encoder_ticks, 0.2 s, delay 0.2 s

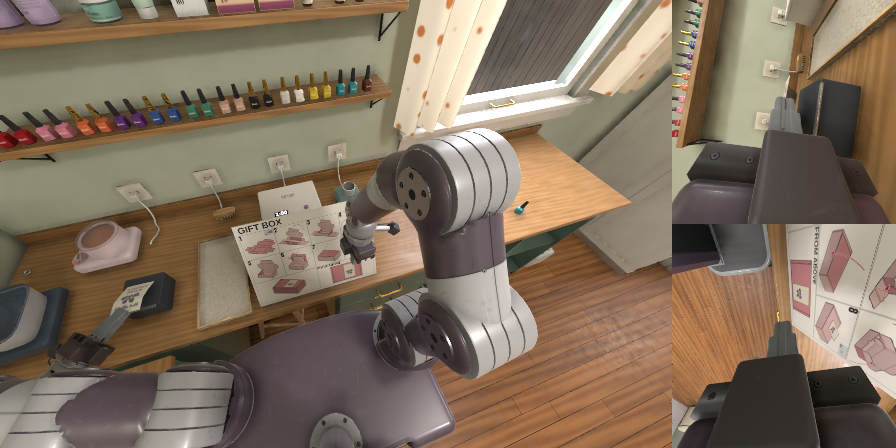R joints -4 -12 43 122 1 28 -91, 294 -171 202, 0 0 -100, 100 8 0, 0. L joints 73 83 1 71 -112 -96 -65, 366 496 130, 78 -63 -6, -7 1 -100, 0. Torso joints 812. Base. Camera 10 -19 818, 55 -18 -81, -31 -95 0
2008,1912,2534,3433,2054,2363,1008,0,2883,2990,2064,2856,775,957,1306,0,812,0,0,2048

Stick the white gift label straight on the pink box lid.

2008,1912,2534,3433,2054,2362,1008,0,2856,2798,2125,3072,801,999,1232,0,812,0,0,2048
